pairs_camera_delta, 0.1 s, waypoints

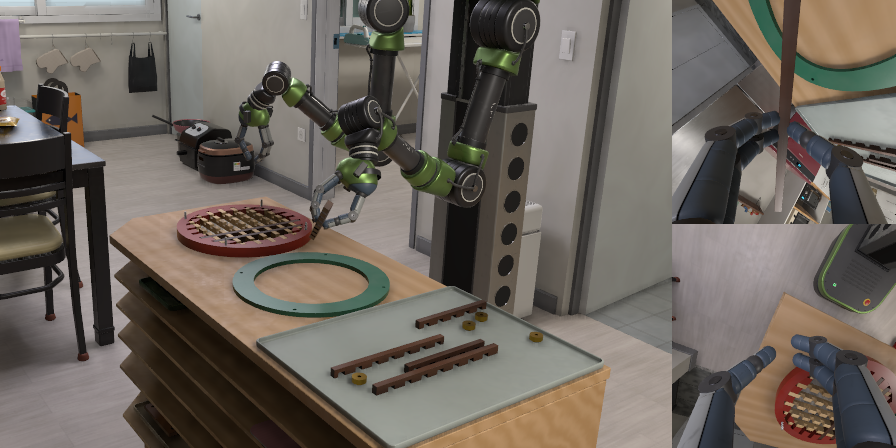R -232 -193 2281, -3 95 31, 91 16 -38, 17, tips 0 -17 145, 12 16 146, -12 16 146. L -25 -11 1617, -60 76 -27, 80 60 -6, 7, tips 0 12 145, 12 -13 146, -12 -12 147. Base. Camera 1527, 3 -95 -32

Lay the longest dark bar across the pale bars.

R: position x=+0 y=+0 z=+0 rotation rx=+0.2 ry=+0.4 rz=+0.1 grip=-1 thumb thumb_x=+0 thumb_y=+0 thumb_z=+0 index index_x=+0 index_y=+0 index_z=+0 middle middle_x=+0 middle_y=+0 middle_z=+0 | L: position x=-56 y=-33 z=+99 rotation rx=+26.3 ry=-24.2 rz=+22.1 grip=-7 thumb thumb_x=+0 thumb_y=-12 thumb_z=-5 index index_x=+0 index_y=+8 index_z=-3 middle middle_x=+0 middle_y=+11 middle_z=-4 | base forward=+0 left=+0 turn_left=+0.0
